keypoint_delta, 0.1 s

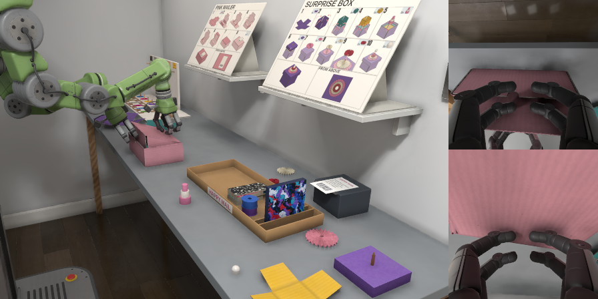R -220 447 1496, 7 99 11, -66 -4 75, 18, tips 19 -18 130, 18 16 129, -18 18 130, -18 -18 131. L -356 461 1444, 44 88 15, -41 5 91, 21, tips 19 19 130, 18 -18 130, -18 -18 131, -18 19 131. Base. Camera 533, 0 33 95, 100 -1 0

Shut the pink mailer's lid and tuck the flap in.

R497506499505501494497501503t500500501i500506504m500501500r500500500 L501499500498500504502500496t500500500i500501500m500499500r500500500 B500500500
